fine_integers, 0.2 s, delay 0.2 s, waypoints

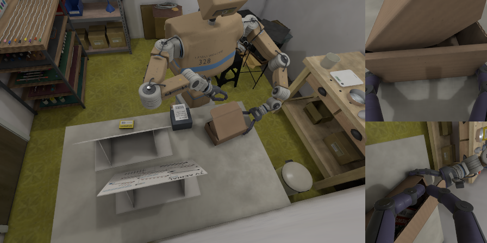R 311 -44 170, 26 71 -66, 41 53 74, 1, tips 0 -10 146, 0 8 147. L 441 30 18, -10 -84 -53, -99 12 0, 126, tips 0 78 144, 0 -70 147. Base. Camera 742 -608 973, -43 29 -85, 49 87 6
31085,-4437,16963,7732,26983,12696,74,0,-980,14608,0,754,14664,44087,2953,1789,14970,-16843,8300,12610,0,7836,14355,0,-7025,14712,0,0,0

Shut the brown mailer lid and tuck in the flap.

31047,-4442,16998,7935,26964,12722,5,0,-867,14570,0,791,14665,44055,2955,1747,14903,-16858,8224,11645,0,5249,15052,0,-2915,15216,4,-27,3
